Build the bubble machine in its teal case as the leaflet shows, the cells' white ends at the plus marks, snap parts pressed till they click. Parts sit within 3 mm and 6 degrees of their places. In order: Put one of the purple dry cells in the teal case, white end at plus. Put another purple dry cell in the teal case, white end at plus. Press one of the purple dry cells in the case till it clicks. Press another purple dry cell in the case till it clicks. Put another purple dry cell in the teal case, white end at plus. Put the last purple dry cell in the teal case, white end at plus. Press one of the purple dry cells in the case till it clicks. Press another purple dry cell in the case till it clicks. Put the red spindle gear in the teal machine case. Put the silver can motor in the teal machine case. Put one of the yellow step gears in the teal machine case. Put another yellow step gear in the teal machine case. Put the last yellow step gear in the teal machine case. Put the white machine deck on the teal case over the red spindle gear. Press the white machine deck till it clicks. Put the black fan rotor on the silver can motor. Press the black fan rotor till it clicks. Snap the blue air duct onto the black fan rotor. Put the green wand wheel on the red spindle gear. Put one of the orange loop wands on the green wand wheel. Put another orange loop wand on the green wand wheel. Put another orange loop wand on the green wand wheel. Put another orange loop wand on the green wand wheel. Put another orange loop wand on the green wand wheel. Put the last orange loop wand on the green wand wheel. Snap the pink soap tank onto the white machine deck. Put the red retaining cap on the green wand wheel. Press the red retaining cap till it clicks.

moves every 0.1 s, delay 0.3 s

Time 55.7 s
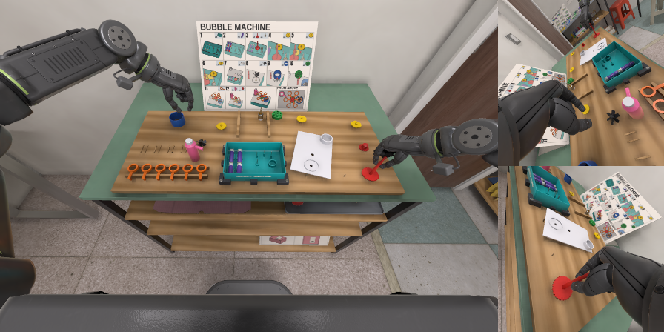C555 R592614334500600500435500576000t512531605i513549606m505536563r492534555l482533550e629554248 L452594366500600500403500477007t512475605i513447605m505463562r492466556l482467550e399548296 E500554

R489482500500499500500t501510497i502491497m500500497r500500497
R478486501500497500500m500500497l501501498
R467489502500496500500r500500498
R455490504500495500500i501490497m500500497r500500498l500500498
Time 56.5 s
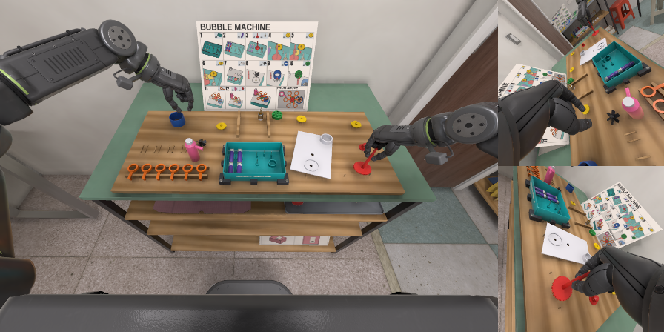C555 R578606335500600500431500573000t512532605i514548606m505537556r492533551l482533546e628550254 L452594366500600500403500477007t512475605i513447605m505463562r492466556l482467550e398548296 E500554

R431485506501492501500
R431486506501492501500
R431486506501492501500m500501499r500501499l500501499
R431488506500492501500
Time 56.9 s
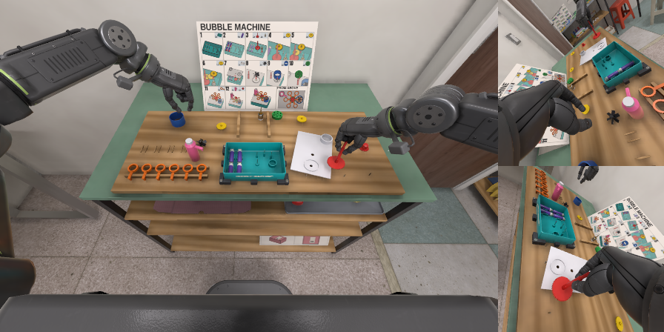C555 R556601337501600500425501566000t512532605i513548606m505537554r492533549l482534544e623544268 L452594366500600500403500477007t512475605i513447605m505463562r492466556l482467550e399548296 E500554

R430490506500492501500
R431494506500492501500
R433498505500492501500r500501499e454489545
R440502505501493501500e455491539
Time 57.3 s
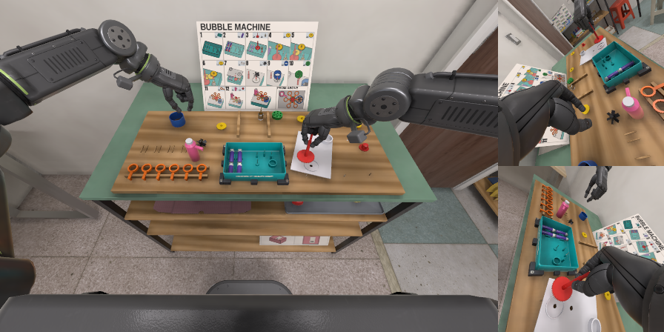C555 R534598339501600500419501559000t512532605i513548606m505538553r492534548l482535543e613538285 L452594366500600500403500477007t512475605i513447605m505463562r492466556l482467550e399548296 E500554

R448503504501494500500
R460506503501495500500
R473509502
R485513501
